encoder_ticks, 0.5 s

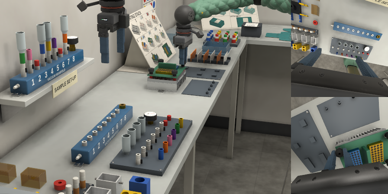R joints 94 57 -99 117 -91 84 67, 682 -264 91, 0 0 -100, 11 99 0, 23. L joints -21 121 21 101 118 -81 21, 692 556 328, 0 0 -100, 0 -100 0, 110. Torso joints 642. Base. Camera 195 1803 678, 29 -90 -34, -95 -31 0
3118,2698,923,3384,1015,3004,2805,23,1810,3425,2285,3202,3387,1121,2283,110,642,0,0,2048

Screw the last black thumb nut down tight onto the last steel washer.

3119,2698,928,3383,1018,3007,3513,13,1812,3426,2286,3200,3389,1119,2282,110,638,0,0,2048
